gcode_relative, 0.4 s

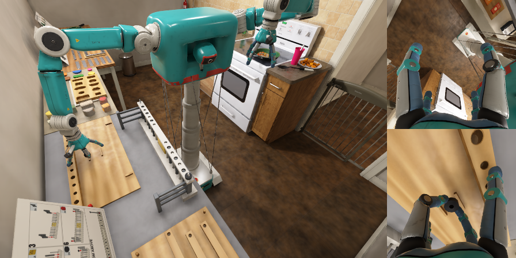R 112 -670 68, -1 3 -100, -96 -28 0, 20, tips 0 -17 122, 84 0 118, 0 17 122, -76 0 122. L 329 151 446, 0 0 -100, 0 -100 0, 126, tips 0 73 123, 73 0 123, 0 -73 123, -73 0 123. Base. Camera 836 -542 764, -60 41 -69, 54 84 3

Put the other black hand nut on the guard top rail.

T1 G91 G1 X40.3 Y37.0 Z20.2 A3.3 B-1.3 C26.4 S5.8
